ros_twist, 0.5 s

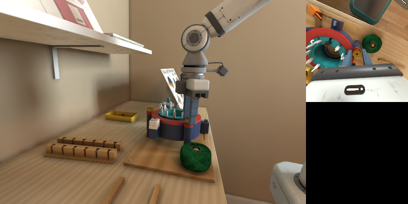R 428 6 907, 0 0 -100, -54 84 0, 31. Base. Camera 362 482 1060, 36 -91 -22, -93 -37 3

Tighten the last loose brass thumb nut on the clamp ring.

twist: {linear: {x: 0.000, y: 0.000, z: 0.001}, angular: {x: 0.00, y: 0.00, z: 2.24}}
gripper: {position: 0.031}
cmd_vel: {linear: {x: 0.000, y: 0.000}, angular: {z: 0.000}}
